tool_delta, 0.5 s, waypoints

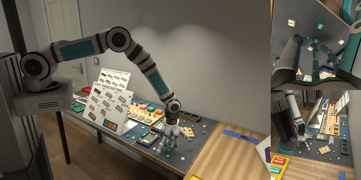R 179 603 749, 0 100 0, -47 0 88, 27, tips 0 -21 147, 113 -37 129, 12 17 147, -13 18 147, -113 -37 129. Base. Camera 644, -1 34 94, 100 2 0

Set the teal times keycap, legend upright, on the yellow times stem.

R495502527500500499501t500500500i500500500m500500500r500500500l501500500 B500500500
